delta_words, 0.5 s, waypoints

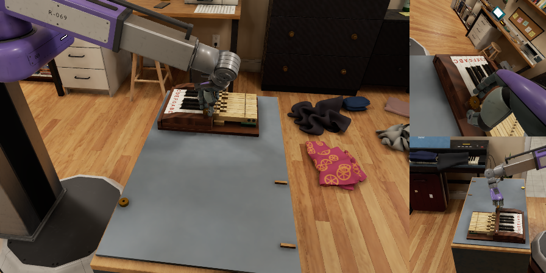R 8 562 885, 1 100 -1, -40 1 92, 36, tips 15 22 122, 23 73 123, 6 73 123, -8 31 78, -18 32 70. Base. Camera 663, 0 61 79, 100 0 0

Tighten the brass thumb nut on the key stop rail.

R right 1 ccw 55 tipleft 1 open 1t500500500i500500500m500500500r500500499l500500501
